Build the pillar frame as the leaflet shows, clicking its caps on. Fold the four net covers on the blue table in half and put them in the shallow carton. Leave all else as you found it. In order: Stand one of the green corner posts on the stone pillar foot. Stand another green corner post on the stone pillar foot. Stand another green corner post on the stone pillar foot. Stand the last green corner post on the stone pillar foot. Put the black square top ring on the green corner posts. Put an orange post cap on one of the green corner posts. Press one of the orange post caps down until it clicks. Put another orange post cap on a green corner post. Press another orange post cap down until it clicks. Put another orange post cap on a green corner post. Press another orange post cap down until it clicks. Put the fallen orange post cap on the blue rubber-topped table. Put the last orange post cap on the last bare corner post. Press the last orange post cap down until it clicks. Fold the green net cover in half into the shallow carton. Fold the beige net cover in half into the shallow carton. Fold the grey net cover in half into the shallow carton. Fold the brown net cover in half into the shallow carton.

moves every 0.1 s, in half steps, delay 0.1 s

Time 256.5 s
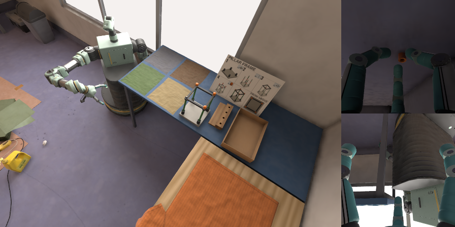C558 R381781464532583545457471585142t500418647i571541647m429541647e305750476 L521960560528595488492515599030t500523646i520489647m480489647e466851592

R511488497
R505492498505496496500
hold
hold
hold
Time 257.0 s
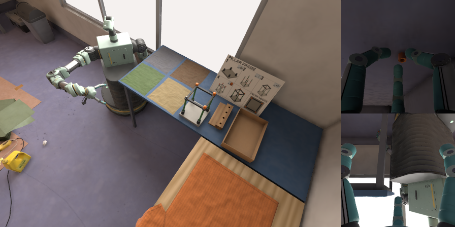C558 R383780463535579551451469581142t500418647i571541647m429541647e308751474 L521960560528595488492515599030t500523646i520489647m480489647e466851592

hold
hold
R501498503
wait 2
R501498503 B502503500
B507510500
B512518500
B511517500
B506509500
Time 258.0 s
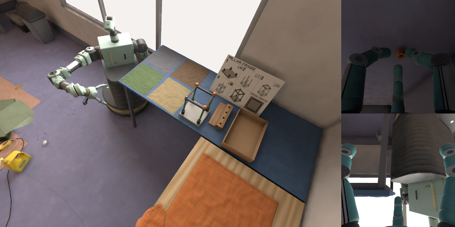C558 R387780462535579551451469582142t500418647i571541647m429541647e312751473 L525960559529595488492515599030t500523646i520489647m480489647e470851591

hold
hold
hold
hold
L500500500
